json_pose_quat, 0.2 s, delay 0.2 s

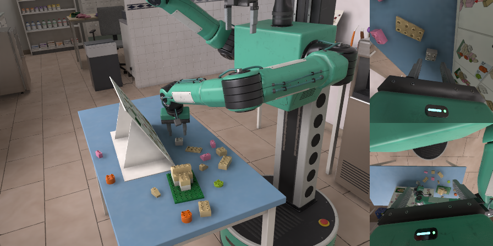R 260 -5 467, 0 0 -100, 0 100 0, 110. L 440 -178 59, -19 -26 -95, 81 -59 0, 49. Base. Camera 1025 807 645, -48 -76 -43, -83 56 -6
{"right": {"position": [0.260, -0.005, 0.467], "rotation": [0.001, 0.000, -1.000, 0.000], "gripper": 0.110}, "left": {"position": [0.440, -0.178, 0.059], "rotation": [0.074, 0.878, 0.449, -0.148], "gripper": 0.049}, "base": [0.000, 0.000, 0.000]}

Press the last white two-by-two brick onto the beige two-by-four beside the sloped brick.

{"right": {"position": [0.260, -0.006, 0.467]}, "left": {"position": [0.439, -0.175, 0.046], "rotation": [0.074, 0.876, 0.453, -0.148]}}
